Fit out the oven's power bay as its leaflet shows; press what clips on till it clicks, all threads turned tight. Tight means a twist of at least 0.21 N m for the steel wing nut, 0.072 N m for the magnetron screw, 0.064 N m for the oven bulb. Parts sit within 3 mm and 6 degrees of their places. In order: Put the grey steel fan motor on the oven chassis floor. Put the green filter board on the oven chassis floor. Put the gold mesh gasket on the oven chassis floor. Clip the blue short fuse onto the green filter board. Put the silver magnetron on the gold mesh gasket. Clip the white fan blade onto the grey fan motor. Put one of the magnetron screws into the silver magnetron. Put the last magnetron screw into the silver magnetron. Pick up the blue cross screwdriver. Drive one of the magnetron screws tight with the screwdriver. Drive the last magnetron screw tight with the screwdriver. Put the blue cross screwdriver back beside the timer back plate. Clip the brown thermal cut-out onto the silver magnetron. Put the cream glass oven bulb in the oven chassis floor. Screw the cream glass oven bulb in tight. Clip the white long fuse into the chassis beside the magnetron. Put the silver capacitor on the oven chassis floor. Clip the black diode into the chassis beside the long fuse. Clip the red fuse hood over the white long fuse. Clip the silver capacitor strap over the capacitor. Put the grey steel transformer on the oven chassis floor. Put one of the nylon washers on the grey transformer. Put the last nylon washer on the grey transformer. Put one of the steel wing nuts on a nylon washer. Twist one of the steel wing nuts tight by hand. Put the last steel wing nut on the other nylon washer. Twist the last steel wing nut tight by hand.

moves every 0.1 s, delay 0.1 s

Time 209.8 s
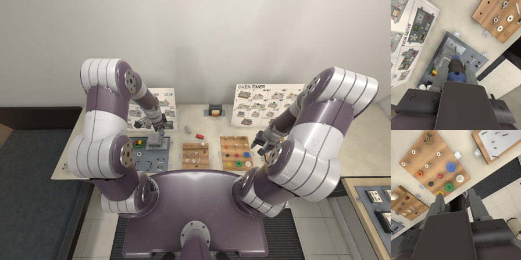C561 R586678317500600500589500454052e574555293 L457678344500600499558500419032e457558307

L497500501500445500500
L496499501500444500500
L495499501500444500500
L496500498501445500500
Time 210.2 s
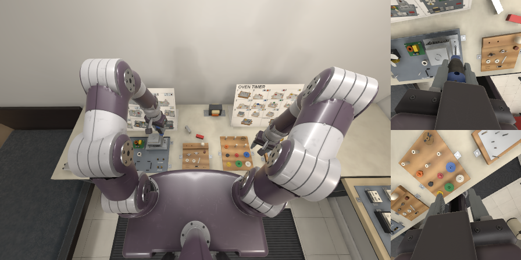C561 R586678317500600500589500454052e574555293 L456678345500600499598500479032e456558307

L496500496501445500500
L496500497500445500500
L496500497500444500500
L496500497500444500500
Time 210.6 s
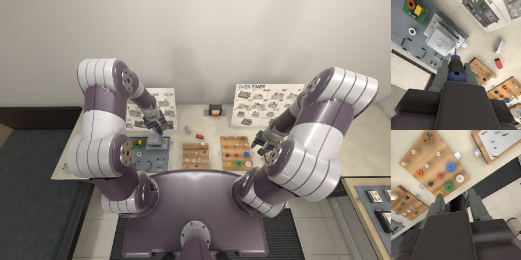C561 R586678317500600500589500454052e574555293 L454677345500600499581500558032e455558307

L497499496500445500500
L498499495500445500500
L499500493501445500500
L499500492501444500500
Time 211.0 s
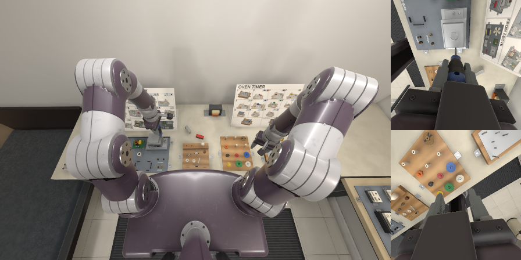C561 R586678317500600500589500454052e574555293 L453677344500600499512501599032e454558306

L500500493500446500500
L501500495500455500500
L501500497500466500500
L501500498500481500500
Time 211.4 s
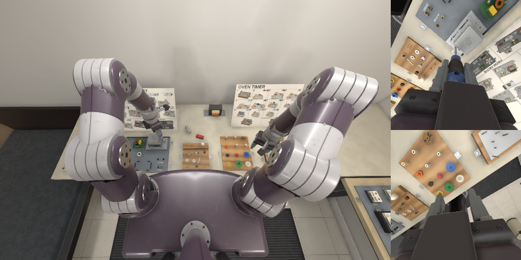C561 R586678317500600500589500454052e574555293 L453677342500600500442500582032e455557305

L500500498
hold
hold
hold
L500503498500493500500
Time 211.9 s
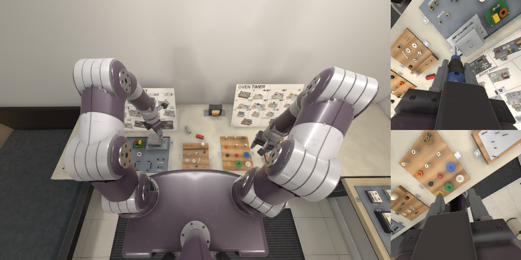C561 R586678317500600500589500454052e574555293 L454677342500600499434500575032e455557305

L501505498500488500500
L500506498500491500500
L500507497501499500500
L499505498501513500500
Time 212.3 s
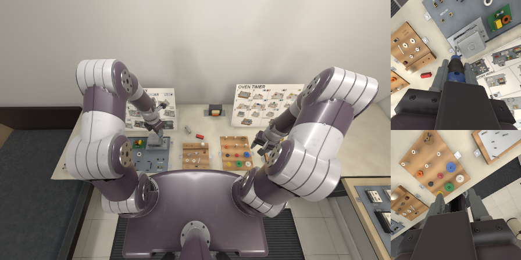C561 R586678317500600500589500454052e574555293 L454679342500600499426501567032e455558306

L498503500500527500500
L498503501500542500500
L498503502500553500500
L499503503500558500500
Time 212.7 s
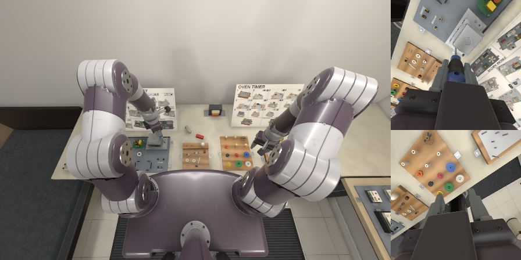C561 R586678317500600500589500454052e574555293 L453679343500600500465500594032e454559307

L500503503500558500500
L501503502501558500500
L501503501501559499500
L502503502500559499500
